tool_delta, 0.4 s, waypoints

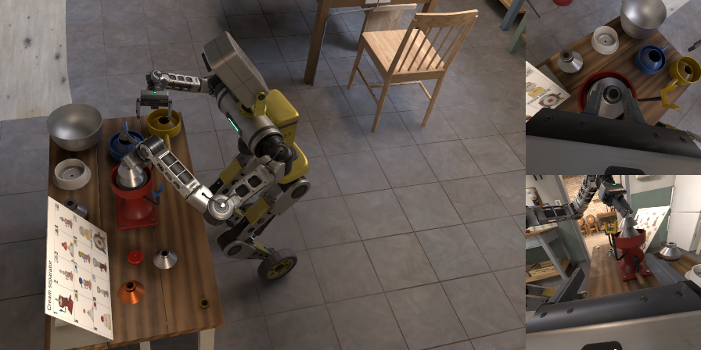R -303 1422 1498, 10 7 -99, -99 -5 -10, 110. L -344 1361 1199, -50 78 38, 61 0 79, 33. Base. Camera 1643, 7 76 65, 100 -9 0

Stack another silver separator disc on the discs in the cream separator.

R500500500500500500500 L483500521500500500492 B500500500
